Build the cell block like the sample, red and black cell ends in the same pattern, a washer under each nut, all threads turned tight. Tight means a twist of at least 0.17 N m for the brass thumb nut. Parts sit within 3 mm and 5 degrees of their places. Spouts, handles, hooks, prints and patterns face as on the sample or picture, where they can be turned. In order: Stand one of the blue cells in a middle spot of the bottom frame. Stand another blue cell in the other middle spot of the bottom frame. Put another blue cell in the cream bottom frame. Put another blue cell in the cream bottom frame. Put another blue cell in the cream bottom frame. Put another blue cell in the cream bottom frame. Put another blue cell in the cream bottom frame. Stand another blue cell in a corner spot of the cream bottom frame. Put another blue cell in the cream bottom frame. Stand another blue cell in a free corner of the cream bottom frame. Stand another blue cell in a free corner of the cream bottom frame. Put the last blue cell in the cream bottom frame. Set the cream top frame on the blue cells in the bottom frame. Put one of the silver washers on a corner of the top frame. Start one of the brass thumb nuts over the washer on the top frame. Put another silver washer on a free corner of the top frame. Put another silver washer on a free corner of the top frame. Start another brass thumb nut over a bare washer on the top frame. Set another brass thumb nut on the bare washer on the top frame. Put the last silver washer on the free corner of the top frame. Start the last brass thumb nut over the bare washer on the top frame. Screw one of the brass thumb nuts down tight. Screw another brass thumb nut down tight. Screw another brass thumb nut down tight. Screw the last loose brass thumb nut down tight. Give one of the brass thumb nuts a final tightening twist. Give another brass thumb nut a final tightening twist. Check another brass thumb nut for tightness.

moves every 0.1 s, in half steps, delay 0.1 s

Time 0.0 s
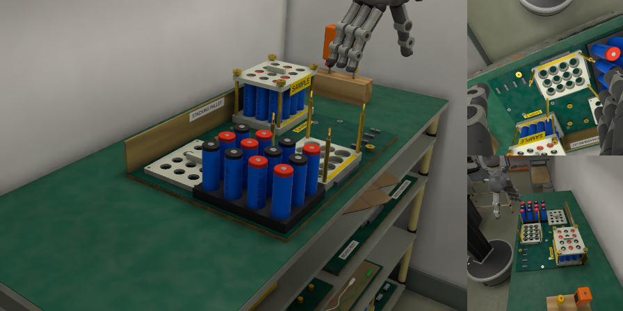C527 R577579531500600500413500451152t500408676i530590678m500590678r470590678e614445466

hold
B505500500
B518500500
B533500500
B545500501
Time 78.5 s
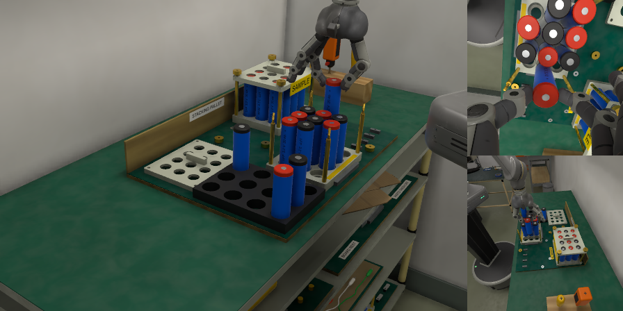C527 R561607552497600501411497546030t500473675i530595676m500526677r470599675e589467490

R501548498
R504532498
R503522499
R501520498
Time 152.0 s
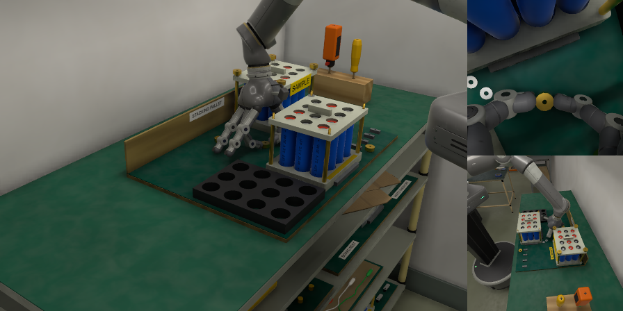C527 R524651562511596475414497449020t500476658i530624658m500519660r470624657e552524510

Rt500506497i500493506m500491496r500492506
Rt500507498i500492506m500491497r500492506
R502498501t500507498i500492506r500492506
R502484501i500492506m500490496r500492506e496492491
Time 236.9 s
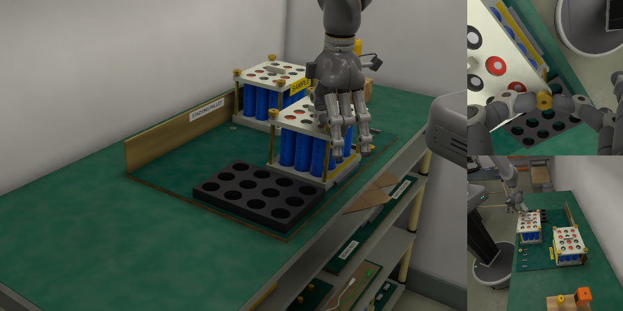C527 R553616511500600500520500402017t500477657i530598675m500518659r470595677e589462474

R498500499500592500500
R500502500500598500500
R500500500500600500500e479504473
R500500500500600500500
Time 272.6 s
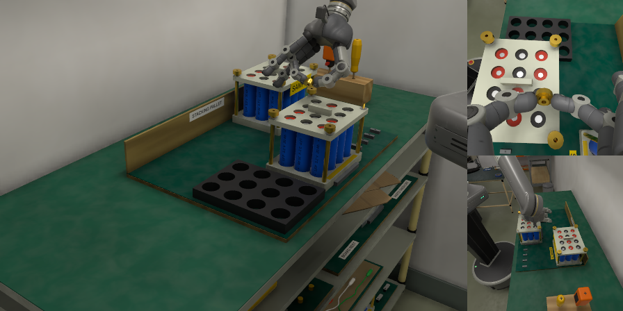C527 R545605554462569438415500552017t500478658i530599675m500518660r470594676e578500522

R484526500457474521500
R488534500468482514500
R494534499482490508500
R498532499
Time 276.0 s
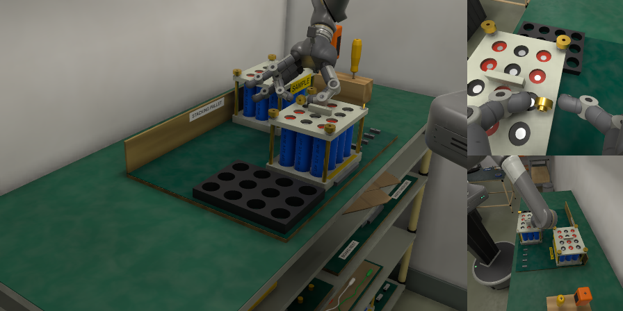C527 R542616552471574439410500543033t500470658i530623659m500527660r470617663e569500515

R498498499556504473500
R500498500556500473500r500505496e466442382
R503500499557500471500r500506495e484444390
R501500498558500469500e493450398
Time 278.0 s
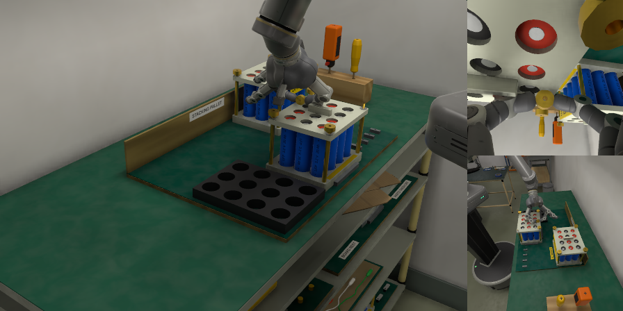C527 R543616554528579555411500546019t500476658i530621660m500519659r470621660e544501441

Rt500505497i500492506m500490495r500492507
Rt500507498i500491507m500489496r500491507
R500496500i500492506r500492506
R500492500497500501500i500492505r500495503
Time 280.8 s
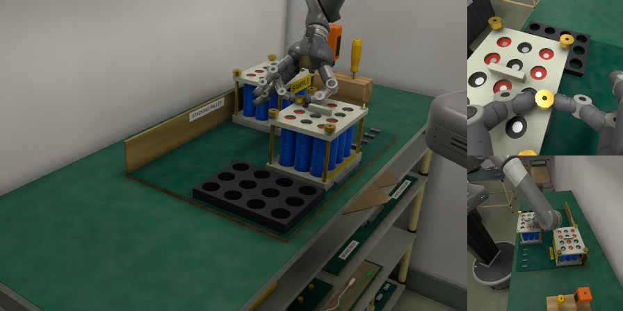C527 R542616553475564428406500533022t500475658i530596676m500520660r470608671e577510528

Rt500494500i500512493m500507500r500507495
Rt500496500i500517490r500512491
Ri500517490r500512491
Ri500516489r500510491
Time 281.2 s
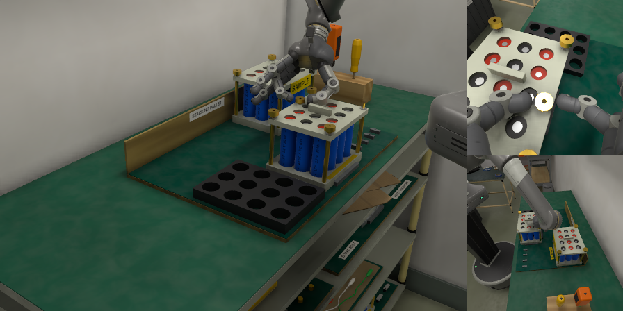C527 R542616553475564428406500533032t500471657i530610668m500526660r470617664e577510528

Ri500513490r500507494
Ri500510492
Ri500506495r500505496
Ri500503497
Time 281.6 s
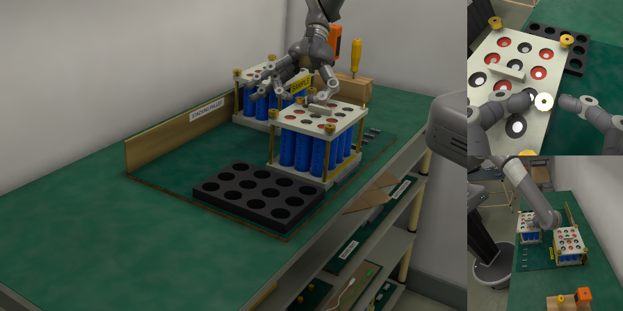C527 R542616553475564428406500533034t500470657i530623658m500527660r470623659e577510528

hold
Ri500501499r500501499
R500500500509500496500
R500500500523500493500e473462459
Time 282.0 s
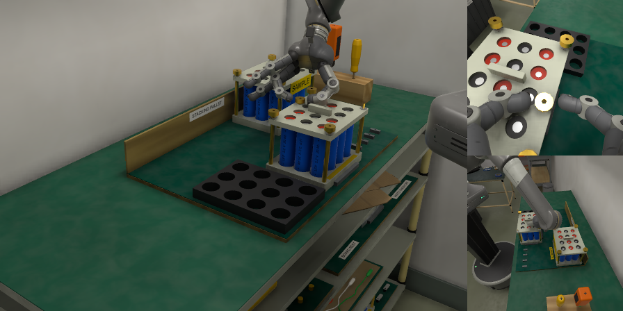C527 R542616553475566429406500533034t500470657i530624657m500527660r470624657e577508527

R499498497538498488500
R499498497548498482500
R498498499552498482500
R500498500554496483500
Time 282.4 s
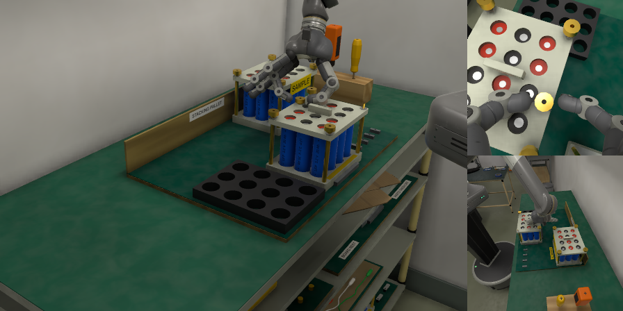C527 R542617553484588455405500533033t500470657i530624657m500527660r470625657e569494509

R501498498555496482500
R501498498553498481500e465456386
R498498499547498484500
R498500499538498488500t500502501m500497500
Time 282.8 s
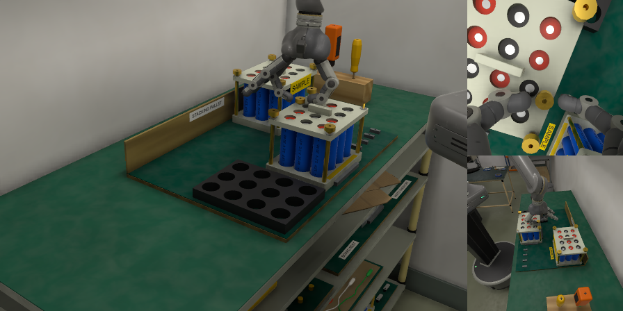C527 R542617554496599490405500531034t500470657i530624657m500527660r470625657e562484487

R500502500521498492500t500505501m500495500
Rt500505500m500495500
R502502501t500504500m500495500
Rt500503500m500495500
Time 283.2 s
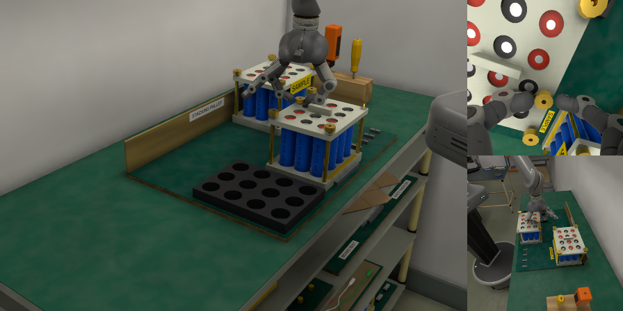C527 R542617554500600500405500530024t500474658i530624657m500522660r470625657e561484481

Rt500503500m500495500
Rt500503500m500495500
Rt500500499m500499499
Rt500502498i500497503m500495497r500497502
Rt500505497i500493506m500491495r500493506
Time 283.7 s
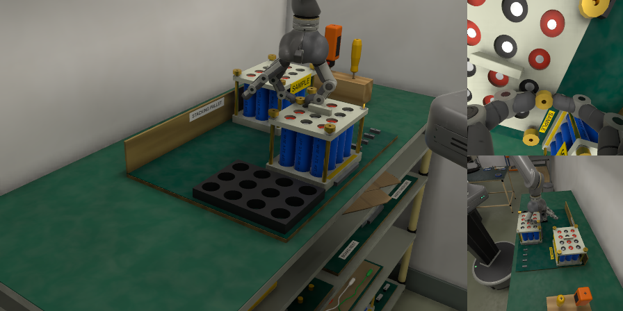C527 R542617554500600500405500530020t500476658i530624657m500519660r470625657e561484481

Rt500506496i500493506m500489494r500493506
Rt500506497i500492506m500490495r500492506
R502486501t500507497i500492506m500489495r500492506
R505470499502504501500i500492506r500492506
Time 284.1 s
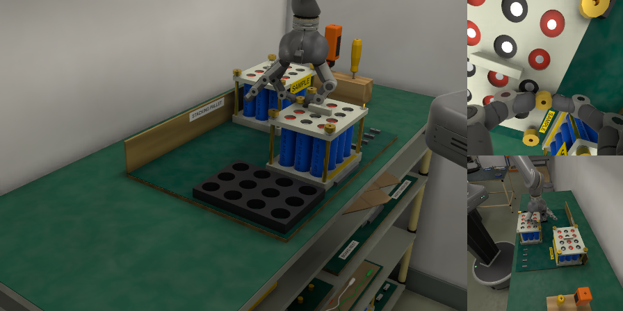C527 R542617554500600500405500530017t500477657i530616664m500517659r470616664e561483481

R525452496502516501500i500492505r500492505
R549442492500532500500i500492505r500492505
R573450490498546499500i500492505r500492505e529468471
R592468487498556499500i500492505r500492505e524474475
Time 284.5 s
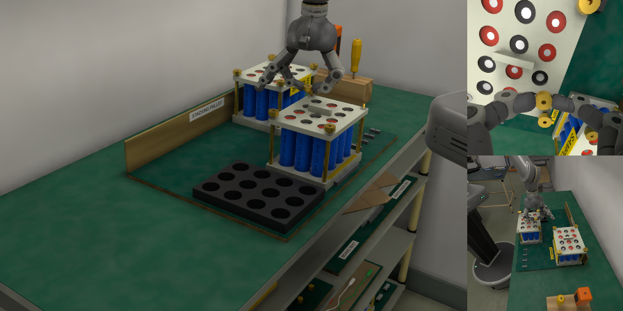C527 R550606553499600501411499546017t500477657i530607670m500517659r470607670e567476476

R597486486498562499500i500492505r500492504e520480482
R600496485498564499500e515486490
R594512486498560499500e504496500
R581526490501552498500i500499500r500497501
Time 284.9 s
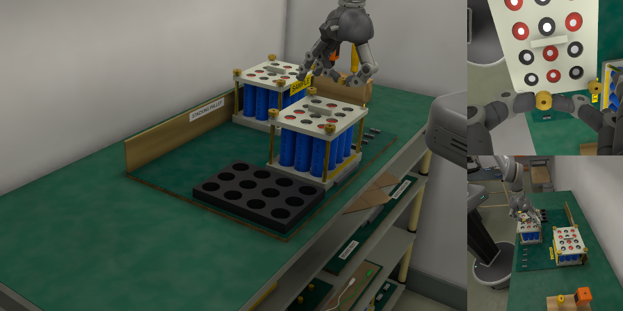C527 R571603550499600500442500581017t500477657i530599675m500517659r470598675e571472473

R552534494501534498500
R525532496498516499500
R508520498i500498500r500498501
hold
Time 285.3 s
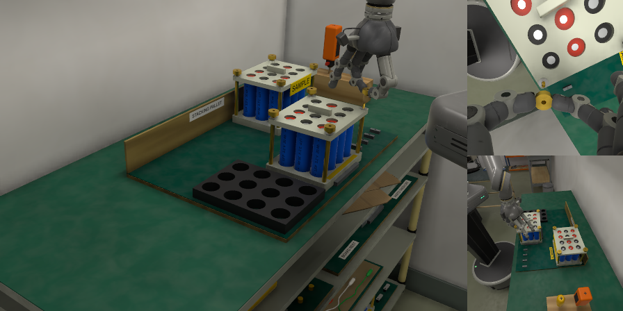C527 R581610549500600500461500592017t500477657i530598675m500517659r470596676e569474477

R500500500i500497501
hold
hold
R495506497
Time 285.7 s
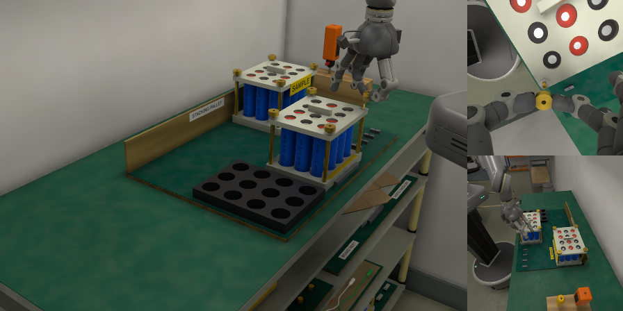C527 R581610549500600500461500592017t500477657i530595676m500517659r470594677e569475477

R489516496
R490520497
R496516500
R500514500
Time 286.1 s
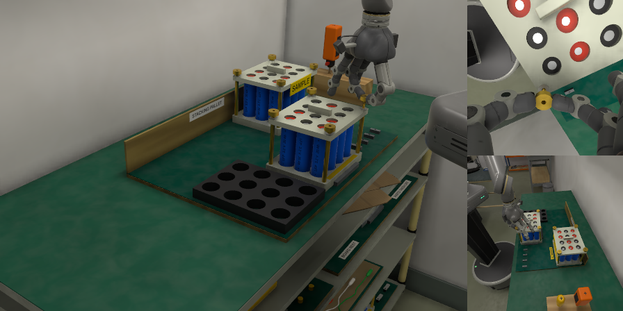C527 R579614548500600500461500592017t500477657i530595676m500517659r470594677e567476478

R503512499
R502508501
R500504500
hold
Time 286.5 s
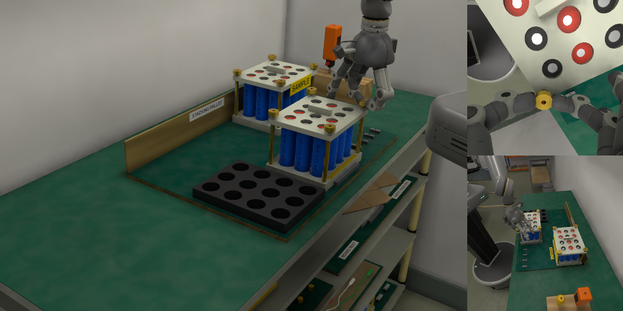C527 R579616548500600500461500592017t500477657i530595676m500517659r470594677e567477479

hold
R500500500500526500500
R502500501500554500500e470522484
R503500499500578500500
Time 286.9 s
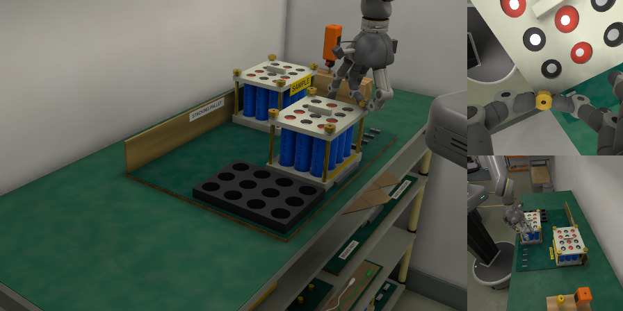C527 R579616548500600500468500595017t500477657i530595676m500517659r470594677e566478479

R503500499500598500500
R503500499500606500500e445548474
R501500498500606500500
R501502498500606500500
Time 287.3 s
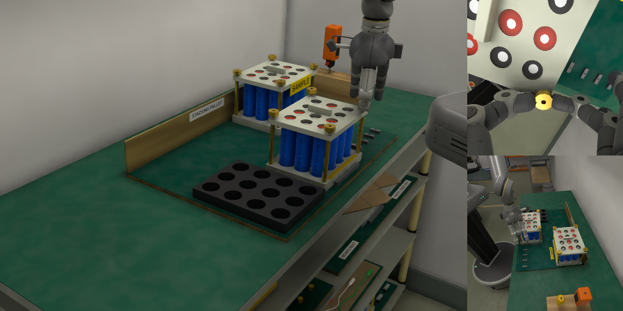C527 R580616548500600500545500589017t500477657i530595676m500517659r470594677e553489472

R501502498500606500500
R501500498500606500500e455562478
R501500498500608500500
R501502498500608500500
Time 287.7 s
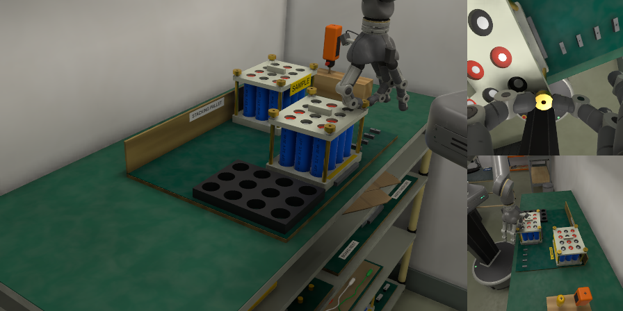C527 R580616548500600500596500528017t500477657i530595676m500517659r470594677e543502467

R499502497500606500500
R498500499500606500500e469566486
R498500499499606502500
R498502499499606502500
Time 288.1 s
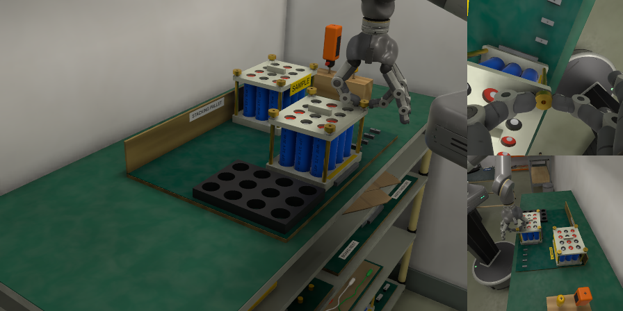C527 R580616547500600500586500449017t500477657i530595676m500517659r470594677e536516464

R498502499500602500500t500505498m500492496
R498502499500586500500t500502499m500497499e483558490
R500502500500564500500t500499500m500501500
R500502500500534500500t500498500m500502500
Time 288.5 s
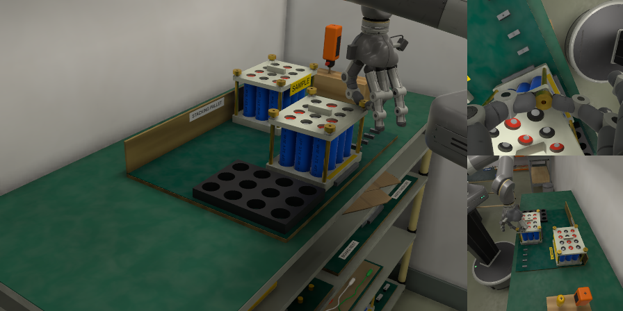C527 R579616547500600500532500405018t500476657i530595676m500518660r470594677e533528462

R500500500500510500500t500497500m500503500
Rt500495500m500504500
Rt500494501i500514493m500507500r500515492
Rt500497500i500520489r500517491
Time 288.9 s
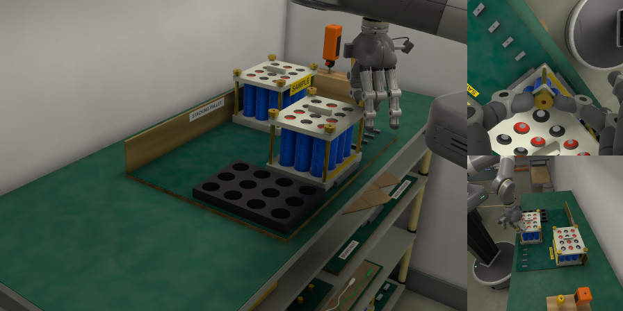C527 R579616547500600500522500403025t500473657i530595676m500521660r470594676e532529462

Rt500499500i500522486m500504500r500517490
Rt500501500i500516489r500516489
R500496500i500512491r500514489
R500492500i500508494r500511491
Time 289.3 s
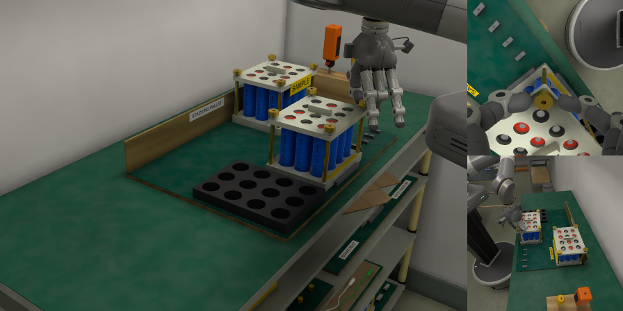C527 R579616547500600500523500403032t500471657i530616663m500526660r470613666e533529462

hold
R500498500r500503497
Rr500502499
hold
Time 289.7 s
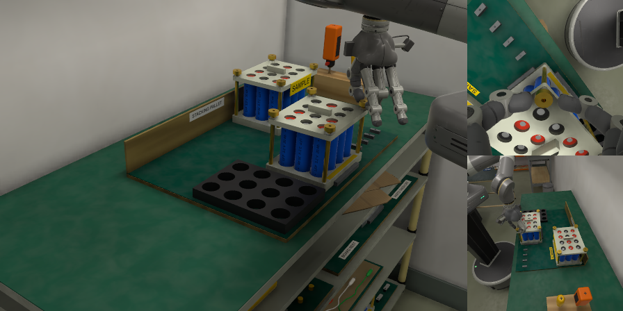C527 R579615547500600500523500403031t500471658i530624657m500526660r470624657e533528462

Rt500500501m500500501
Rt500493508i500496504m500507507r500494505
Rt500476518i500485512m500527518r500485512
Rt500454520i500478515m500549519r500475517
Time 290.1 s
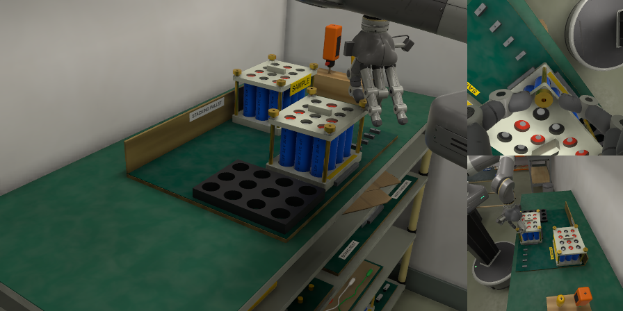C527 R579615547500600500523500403046t500465665i530620661m500534668r470620661e533528462

Rt500445512i500472517m500555511r500474516
Rt500461503i500478511r500478511
Rt500479498
Rt500489497m500506498
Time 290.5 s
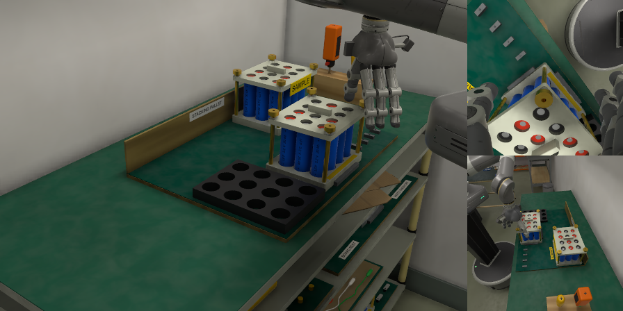C527 R579615547500600500523500403151t500414678i530592677m500588679r470593677e533528462

Rr500498501
R500496500t500500498i500495500m500497499r500495500
R500482500500494500500t500510499i500487500m500489499r500487500
R500466500500482500500i500488500m500488500
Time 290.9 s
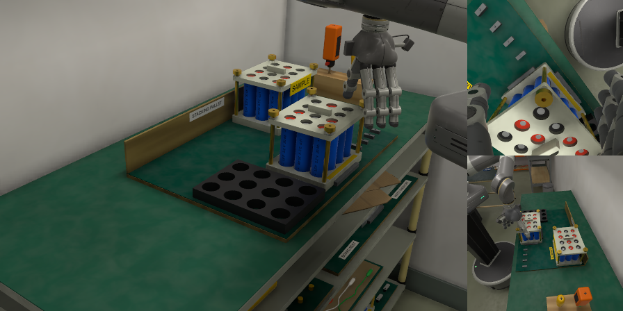C527 R579613547500600500524500403149t500413677i530585678m500585678r470585678e533526462

R502458501500456500500t500510499i500488500m500489500r500488500
R502460501500432500500t500508500i500488500m500488500r500488500
R500470500500420500500t500507500i500488500m500488500r500488500
R500480500500418500500t500506500i500488500m500488500r500488500
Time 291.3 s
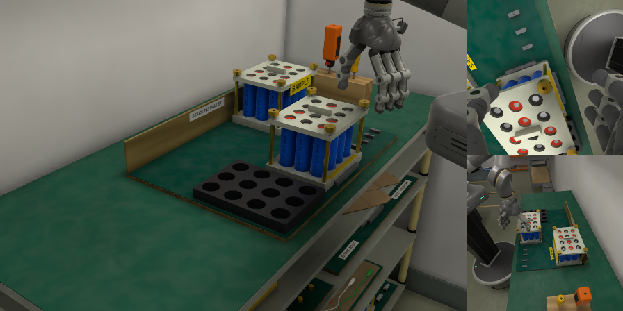C527 R579605547500600500565500424123t500424676i530570678m500570678r470570678e538512461

R500486500500416500500t500507500i500488500m500488500r500488500
R500492500500414500500t500507499i500488500m500488500r500488500e530444504
R500496500501414498500t500508499i500488500m500488500r500488500
R499498502501416498500t500509499i500488500m500488500r500488500
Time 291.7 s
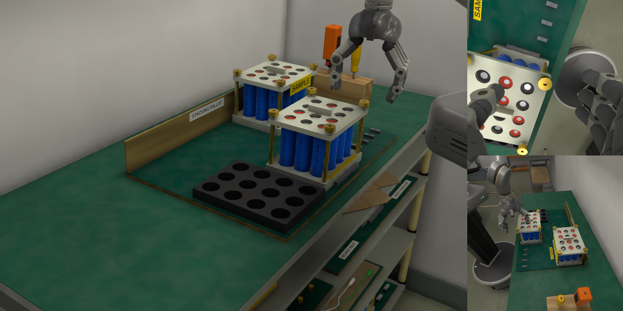C527 R579603547500600500598500479101t500431676i530556678m500556678r470556678e545499462

R500498500500416500500t500510500i500488500m500488500r500488500
R500500500500416500500t500511500i500488500m500488500r500488500
R500500500500416500500t500512500i500488500m500488500r500488500
R500502500500416500500t500511500i500488500m500488500r500488500
